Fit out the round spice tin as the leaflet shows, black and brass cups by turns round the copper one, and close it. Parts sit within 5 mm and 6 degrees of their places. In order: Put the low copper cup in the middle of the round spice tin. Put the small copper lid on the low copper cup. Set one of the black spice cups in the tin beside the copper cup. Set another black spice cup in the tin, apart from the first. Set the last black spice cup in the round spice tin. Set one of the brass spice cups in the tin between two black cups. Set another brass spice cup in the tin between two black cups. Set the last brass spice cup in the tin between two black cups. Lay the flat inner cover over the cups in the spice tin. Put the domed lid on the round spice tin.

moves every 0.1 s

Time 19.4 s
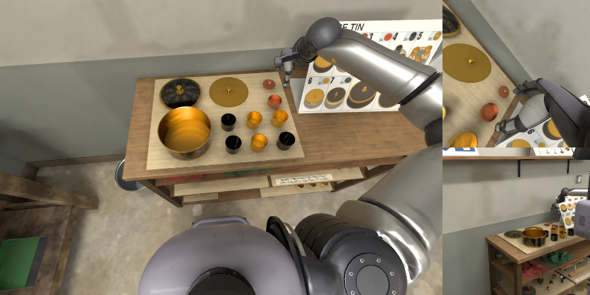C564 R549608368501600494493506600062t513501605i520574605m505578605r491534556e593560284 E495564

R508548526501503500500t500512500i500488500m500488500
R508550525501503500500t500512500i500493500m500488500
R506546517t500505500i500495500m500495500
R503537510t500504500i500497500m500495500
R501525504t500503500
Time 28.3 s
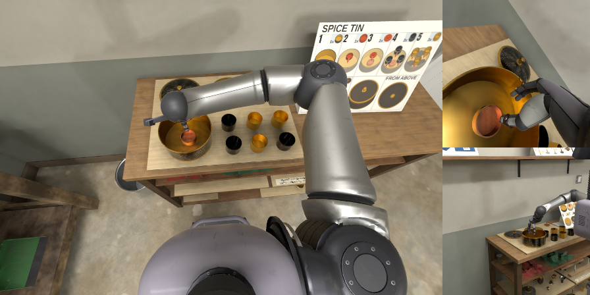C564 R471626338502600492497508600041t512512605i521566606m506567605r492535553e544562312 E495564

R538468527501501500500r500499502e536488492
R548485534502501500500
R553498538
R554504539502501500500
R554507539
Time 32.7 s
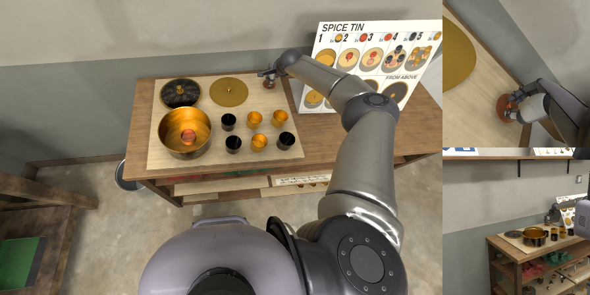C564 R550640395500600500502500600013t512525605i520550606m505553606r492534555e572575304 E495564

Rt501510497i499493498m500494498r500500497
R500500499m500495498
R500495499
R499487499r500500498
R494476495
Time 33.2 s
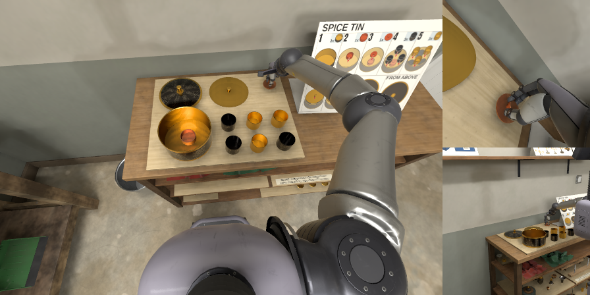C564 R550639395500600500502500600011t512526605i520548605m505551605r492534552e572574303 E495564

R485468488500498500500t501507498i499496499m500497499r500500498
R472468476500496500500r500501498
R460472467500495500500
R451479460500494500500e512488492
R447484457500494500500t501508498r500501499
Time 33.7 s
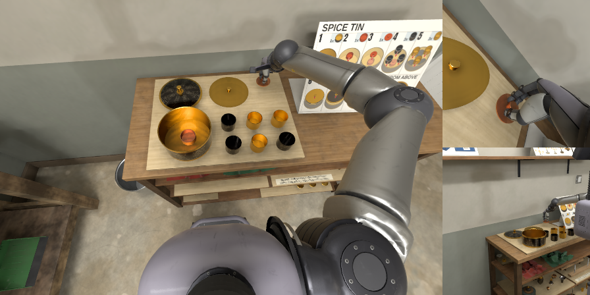C564 R538627385500600500497500600011t512526605i520548606m505551605r492535549e578567300 E495564

R446487456500493500500t501509497i499495498m500496498
R446489456499493500500t501510497r500501499
R447489456499493500500r500501499
R446489456499493500500
R446488456500493500500r500500499e489496507
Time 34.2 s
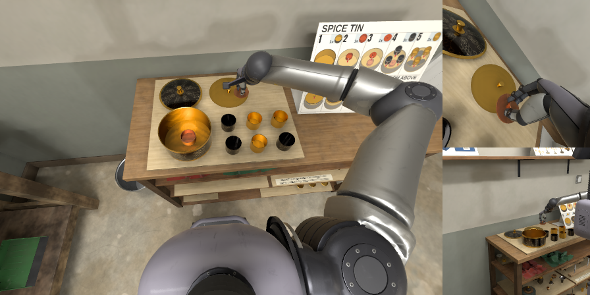C564 R514623367501600500486500599011t512526604i521548605m506551605r492536548e577563299 E495564

R446489456500493500500e485495509
R447489456500493500500e480494511
R447489457500493500500e478493512
R447489457499493500500
R446489456499493500500
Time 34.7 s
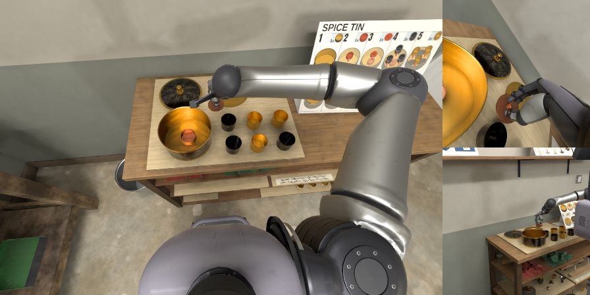C564 R494618350501600501477499597011t512526604i521548605m506551605r492536547e569560304 E495564

R447490457499493500500
R449492459500494500500t501509498
R457497465500495500500t501510498
R467502473500495500500t501508498m500497499
R481507483t501509498e484506505
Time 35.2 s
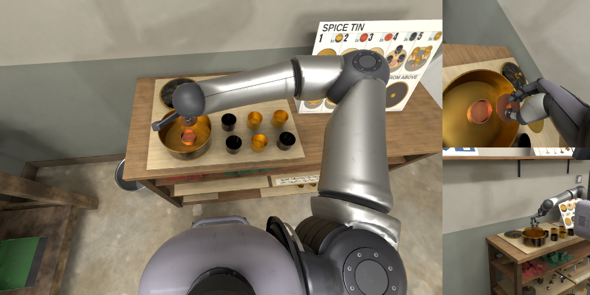C564 R471616332501600500468500595011t512526605i521548605m506551605r492536547e554557310 E495564

R491508492
R497506497t501507498i499496499r500500501
R499502500500500501500
hold
R500500499r500499501
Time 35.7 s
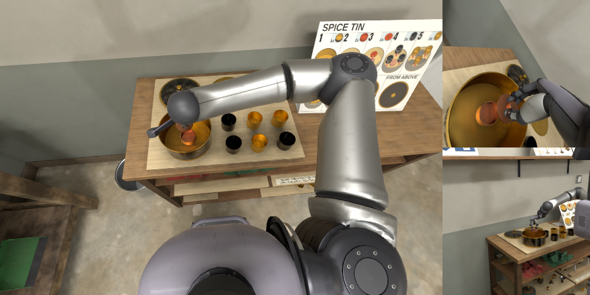C564 R469618330500600500466500594011t512526605i521548605m506551605r492536548e552559310 E495564

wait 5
R500500500
hold
hold
hold
R499508498500500501500
R499517497499500503500
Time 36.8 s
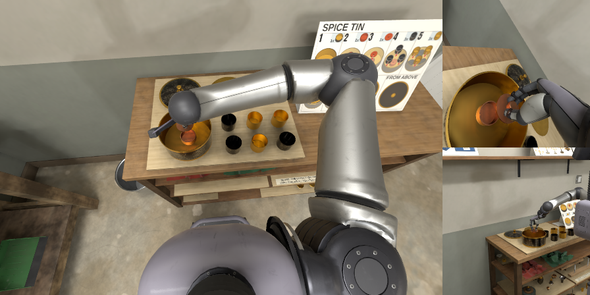C564 R469618330500600500466500594011t512526605i521548605m506551605r492535549e552559310 E495564

R500528497
R500533499
R500530499500500501500
R499523499
R499516499
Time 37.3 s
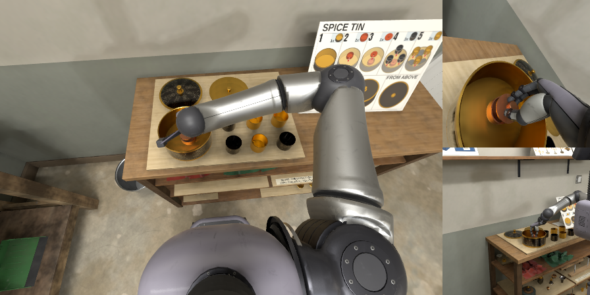C564 R469631329497600499466500594011t512526605i521548605m506551605r492535549e552565311 E495564

R500512499e500511501
R499508500e499508500
R498504500
hold
Rt502508498i498496499
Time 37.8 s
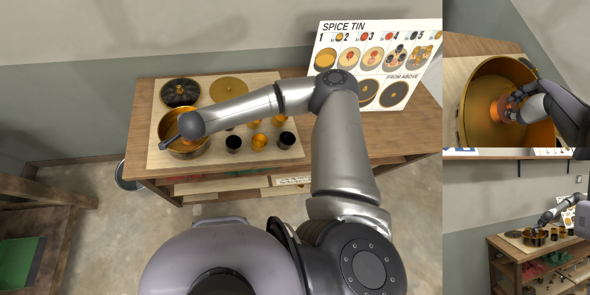C564 R469634330497600499466500594011t512526605i521548605m506551605r492535549e551568311 E495564

Rm499498499
hold
hold
R499499500t501504499i500498499m500499499
R500498500t499500500i501500500m501500500
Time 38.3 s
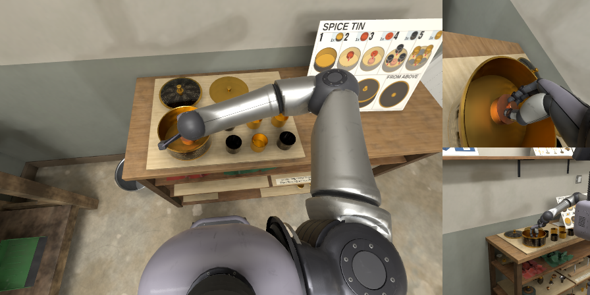C564 R469634330496600499466500594012t512526605i520549606m505551605r492535549e551568311 E495564

R500497500t500498500i500501500m501501500
R500496499t500497500i500503500m500503500
R499493499t500496500i500504500m500504500
R499490499t500494500i500511500m500507500r500500502
R500481500t500496500i500509500r500499504
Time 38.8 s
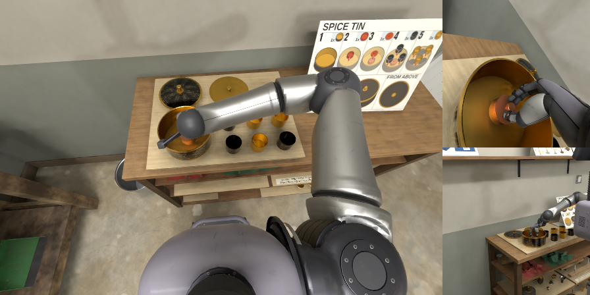C564 R469632330496600499466500594022t512521605i520554606m506556605r492535549e551566311 E495564

R503474500m500503500r500499505
R516467500500500499500i500501499r500499504
R532465500t501500500e536482488
R549474499499500499500r500500502e551488481
R561486500499500499500e559496474
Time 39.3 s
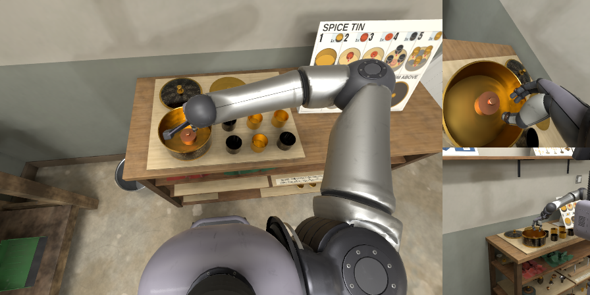C564 R478620330497600499466500594028t512518605i520559605m506559605r492534555e562560307 E495564

R566497500499500498500e563501467
R567501500499500498500
R567503500
R567503500499500499500
R567504500499500498500
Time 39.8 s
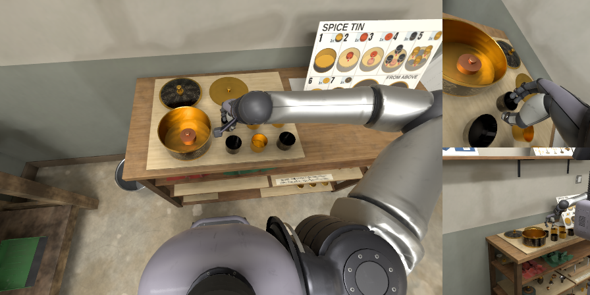C564 R508620330499600498466502594028t513519605i520559605m506559605r492534556e588561290 E495564

R567504500498500498500
R567503500
R566503500
R565505500499500498500
R562508500
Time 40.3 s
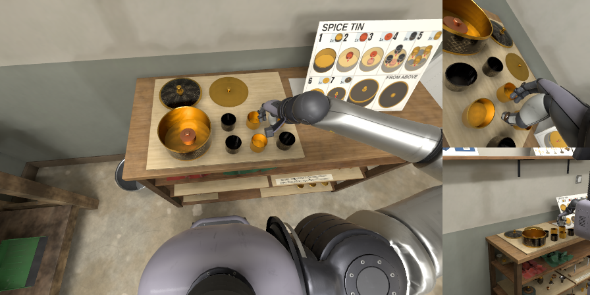C564 R537622330500600496466504594028t513519605i520559605m506559605r492534556e604568264 E495564

R551512501
R538514501
R521513501
R509511500
R501507500
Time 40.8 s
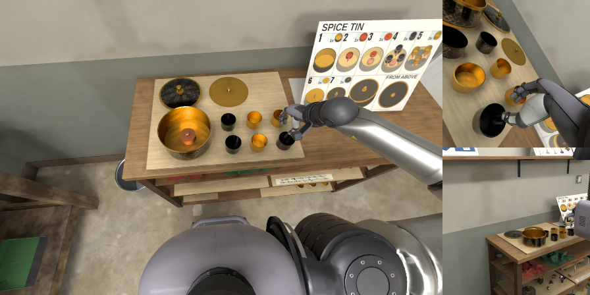C564 R553627331501600496466505594028t513519605i520559605m506559605r492534556e606573253 E495564

hold
hold
hold
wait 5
R498504500t500506499i500496500m500495500
R497509500t500506499
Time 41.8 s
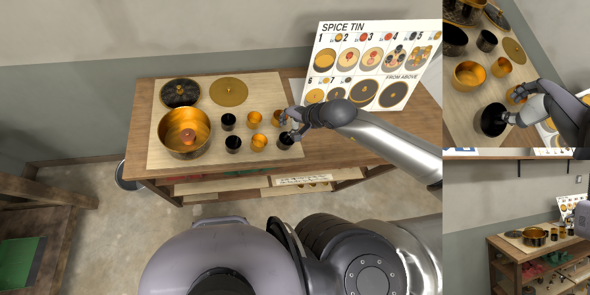C564 R553628331502600496466505594026t513520605i520559605m506558605r492534556e606573253 E495564

R497513500t500505500m500495500
R498513500t500503500i500496500m500495500
R499513500t500503500m500495500
R499511500t500503500i500496500m500495500
R499507500t500503500i500496500m500495500
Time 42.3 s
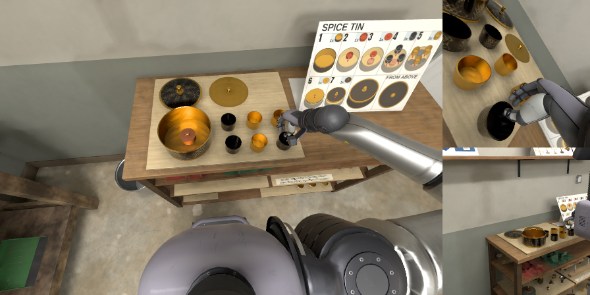C564 R552634331502600495466505594013t513526604i520553605m506550605r492534556e606572254 E495564

Rt500503500i500496500m500495500
Rt500504500i500496500m500495500
Rt500504500i500496500m500495500
Rt500504500i500496500
R499500500t500504500i500496500
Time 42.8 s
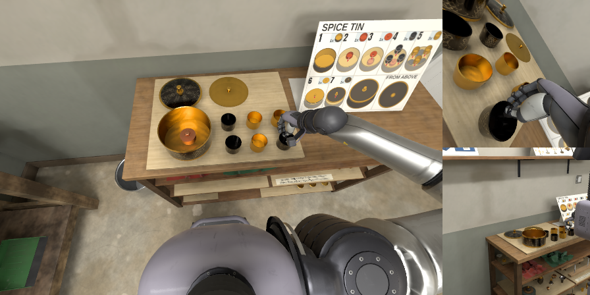C564 R552635331502600495466505594002t513531604i520546605m506543606r492534556e606572255 E495564

Rt500499500i500495500m500499499
R499499500t500504499i499499500m499497499
R499494500t501510496i498498498m499494497r500500498
R498486500t501516494i498496497m499492496
R494475500i499495497r500500497
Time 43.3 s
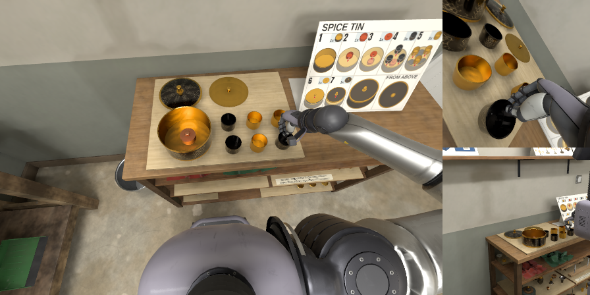C564 R552633331502600495466505594000t513533604i519545605m505542605r492534554e606572254 E495564

R487467500499499499500t500512496m499494497
R471464502499495499500t500510497i499496499m499495498r500500498
R455466503500491500500t500512496i499495499m499494497r500500498
R442473504500489500500t500513495i499494498r500500498
R436480504500488500500t500514494i499493497m500493496r500500498e482482550
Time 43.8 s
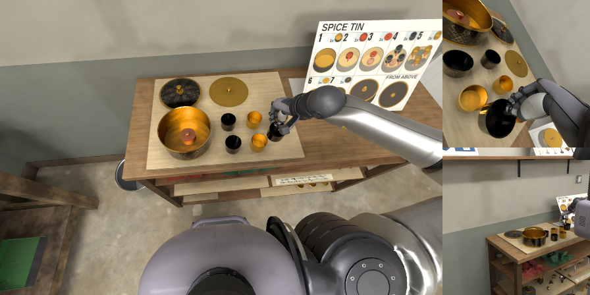C564 R539619332502600495459505591000t513533604i520544605m504542605r492534551e604567263 E495564

R433485503500488500500m500492496r500500498e476482553
R432488503500488500500r500500498
R432488504500488500500
R433488504500488500500
R433488504500488501500t500515494r500501499
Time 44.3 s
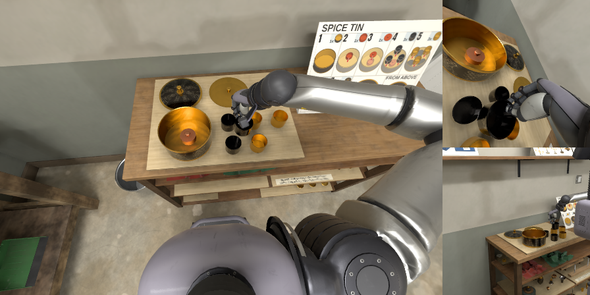C564 R513615333504600496444506583000t513533604i520544605m505541605r492534548e590559287 E495564

R433488503500489501500e454488541
R434489503500490501500
R437492503500490500500
R447497502500491500500r500501499
R459501501500492500500
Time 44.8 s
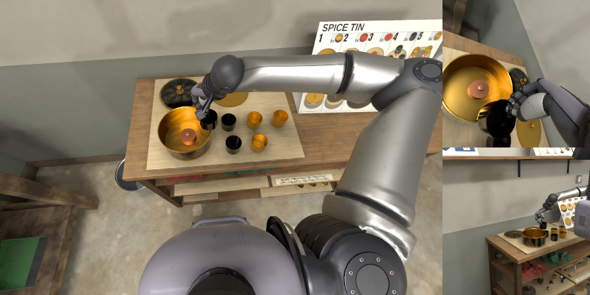C564 R483610336505600496431506572000t513533604i520544605m505541605r492535547e570554302 E495564

R476505500500495501500
R489507500501497501500
hold
hold
hold
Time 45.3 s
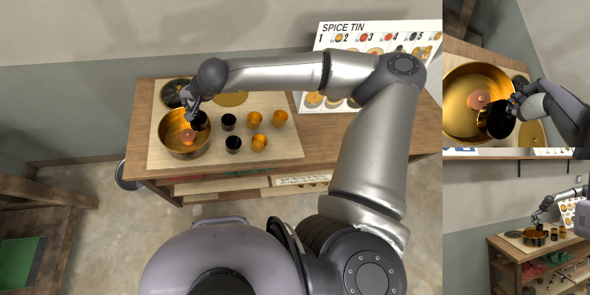C564 R477613336504600496427505568000t513533604i520544605m505541605r492536547e565555305 E495564

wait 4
R500500499
hold
hold
Rt499515494i498495498
hold
hold
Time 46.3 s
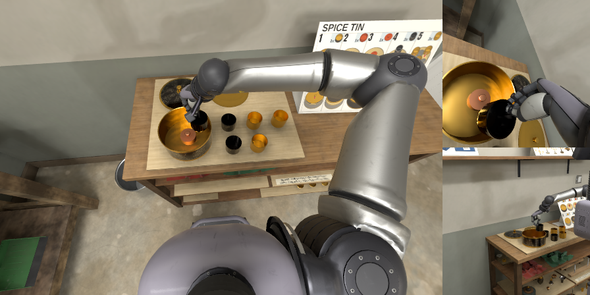C564 R477613336504600497427505568000t513533604i519544605m505541605r492536547e565555305 E495564

R501507500498500497500
R502515501497500495500
R503523501497500495500
R502527501
R501528500e497515504
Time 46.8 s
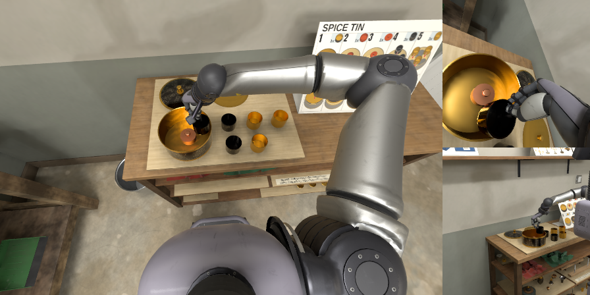C564 R479620336509599493428511568000t513533604i519544605m505541605r492536547e563557306 E495564

R500528499e497518504
R500528499e499516503
R500527499
R500522499
R500517498
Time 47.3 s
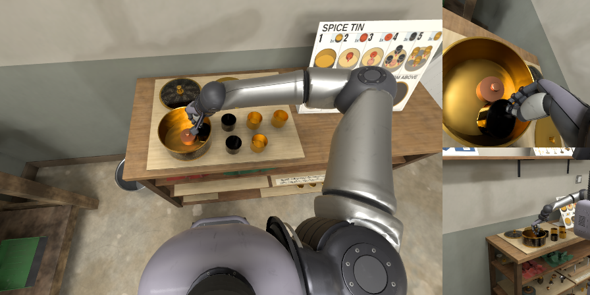C564 R479631336509599493427511568000t513533604i519544605m505541605r492536547e562564308 E495564

R499509499
Rt498515494
R499500499
hold
hold
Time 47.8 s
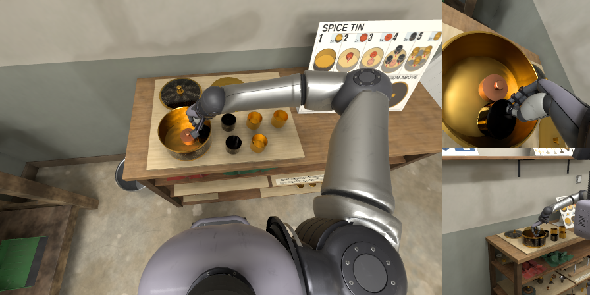C564 R479634336509599494427511568000t512533604i519544605m505541605r492536547e562565308 E495564

R499499499t499508497i500497499m500496498
R499498499t501500500i500499500m500499500
R499497499t500499500i500502500m500501500
R499496499t500498500i500503500m500503500
R499494499t499497500i500504500m500504500
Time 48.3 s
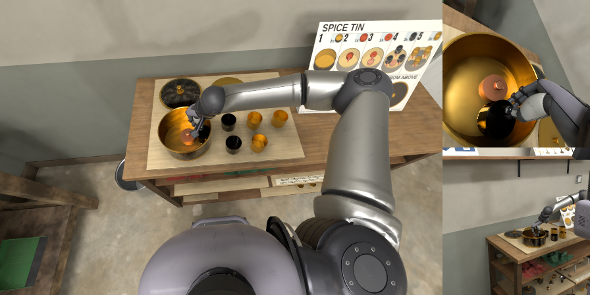C564 R479634336509599493428511568002t513530604i519546605m505543606r492536547e562564308 E495564

R500491500t500493499i500508500m500512499r500499502
R500484500t500489500i500512500m500515500r500499504
R501477499m500512500r500498505
R507467496500501500500r500499505
R518461492500503500500t500498500r500500504e523483487
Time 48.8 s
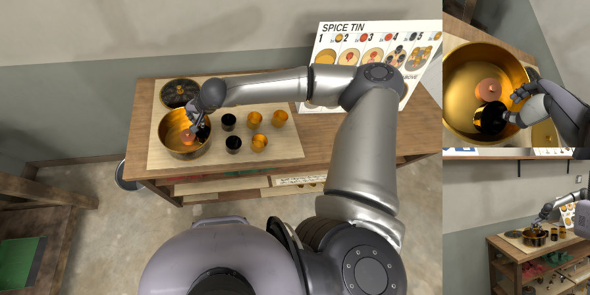C564 R480626336509599493428511568026t512520604i519558605m505559605r492534552e564560307 E495564

R534469486501508501500r500500503e538488479
R548484481502511502500e550498471
R555502478502513503500i501501500
R552514479502513503500
R539521483501510502500
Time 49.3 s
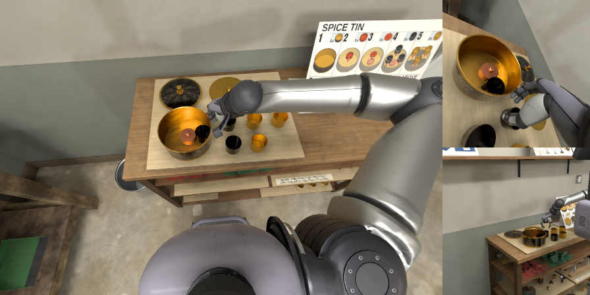C564 R499620329504600495439506579028t512519604i520560605m505559605r492534555e583559295 E495564

R524524488
R511520494500503500500
R503514498
R500507500
hold
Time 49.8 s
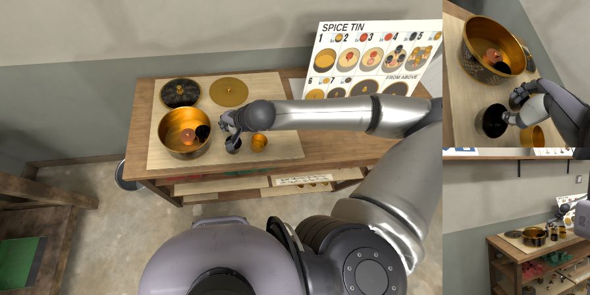C564 R505628326503600496443505582028t512519604i520560605m505559605r492534555e588563291 E495564

hold
hold
R499505500t500504500i500497500m500496500
R499510500t500505500i500496500m500495500
R499513500i500496500m500495500
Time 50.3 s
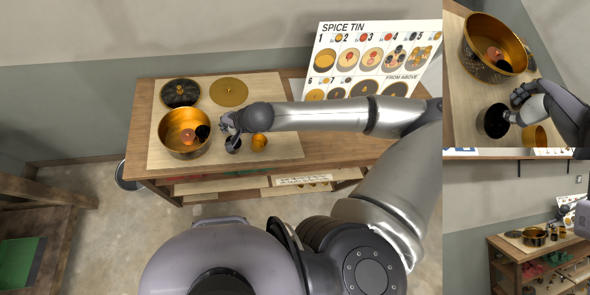C564 R505630326503600495443506582021t513523604i520557605m505556605r492534555e588564291 E495564

R499513500t500504500i500496500m500495500
R499512499t500503500i500496500m500495500
R499511499t500503500i500496500m500495500
R499507499t500504500i500496500m500494500
Rt500504500i500496500m500494500
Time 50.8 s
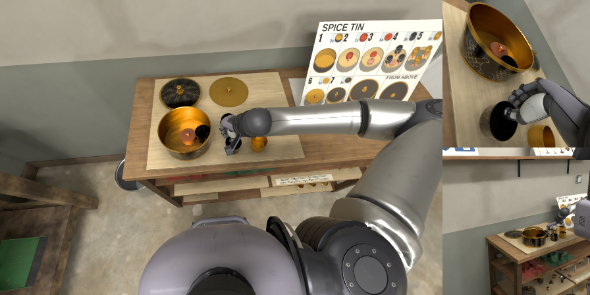C564 R505635326503600495443505582009t513528604i520551605m505548606r492534555e587566292 E495564

Rt500504500i500496500m500494499
Rt500504500i500496500m500495499
Rt500504500i499495500m500497500
Rt500504500i499495500m501500500
Rt500499500i500495500
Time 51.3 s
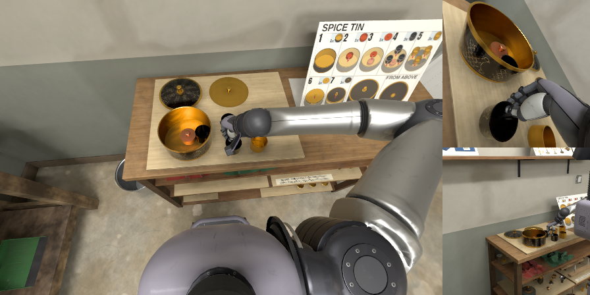C564 R505635326503600496443505582000t513531605i520544606m506544606r492534555e587566292 E495564

R500499500t500506498i500499499m500496498
R499494500t501512496i499497498m499493497r500500498
R499486500t501512496e503496497
R498473499i499496498r500500497e502491496
R495463499e503486496
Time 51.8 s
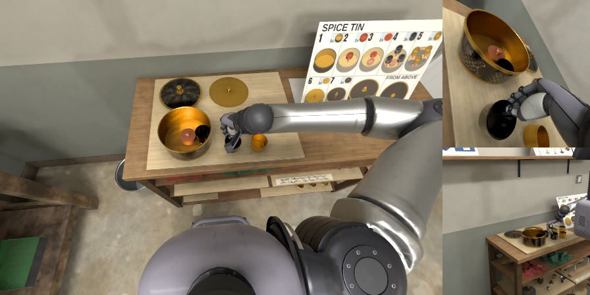C564 R505630326503600496443505582000t513533604i520544605m506542605r492534552e587565291 E495564

R485454499500501500500t501511496m499494497r500500498
R473450499500503500500t501513495i498495498m499493497r500500498
R457456498500505499500t501515494i498494497m499492496r500500498
R445466497500507499500r500500498
R437477496500508499500r500500498e440479534
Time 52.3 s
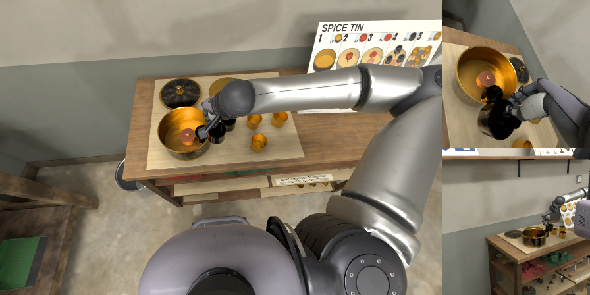C564 R490612326503600495449506586000t513533604i519544604m506542605r492534549e577554298 E495564

R434484496500509500500i499494498r500501498e434486531
R434489495500509500500e432491526
R437494495500508501500
R449502496501507500500
R463510497501505500500r499501499
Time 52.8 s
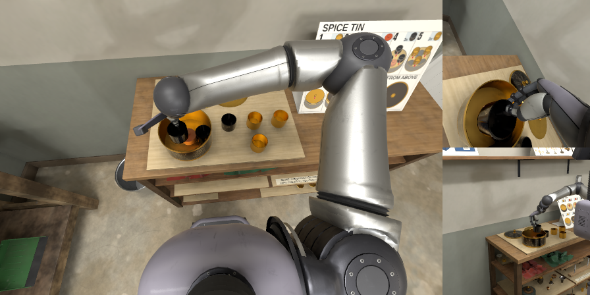C564 R464609324503600495460506591000t513533604i520544605m506542605r492535548e549550309 E495564

R480513498
R491511499500501501500
R498506499
hold
R500500499
hold
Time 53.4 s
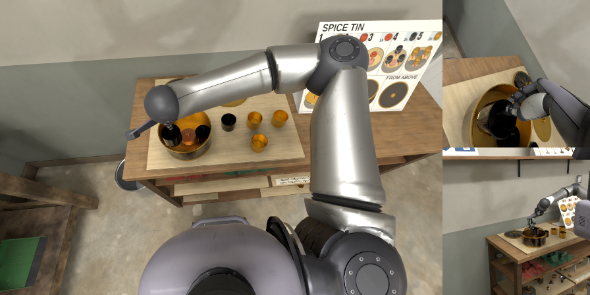C564 R460613324502600495461506592000t513533604i520544605m506542605r491536547e543551310 E495564

hold
R501507499500500499500
R502515499500500497500
R501524498
R500528497
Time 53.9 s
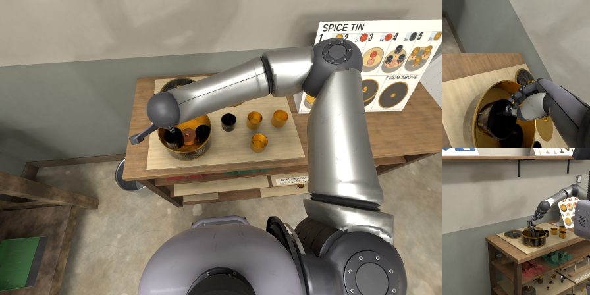C564 R461617324504600495461507592000t513533604i520544605m506542605r491536547e542553310 E495564

R499529498
R499528498
R500528499e495518503
R500527499e496518503
R500523499e499517503
